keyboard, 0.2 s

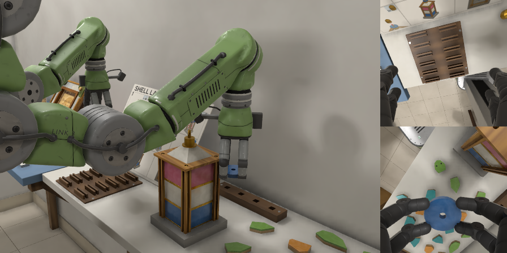R 95 342 750, 1 100 -1, 14 0 99, 32, tips 19 -25 130, 18 23 130, -18 22 130, -18 -25 130. L -276 338 1139, 0 100 0, 46 0 -89, 126, tips 18 74 147, 18 -74 147, -18 -74 147, -18 74 147. Base. Camera 561, 0 30 95, 100 -1 0

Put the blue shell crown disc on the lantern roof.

R> a23 r23 w36 x15 index 0 1 0 middle 0 1 1 ring 0 -1 1
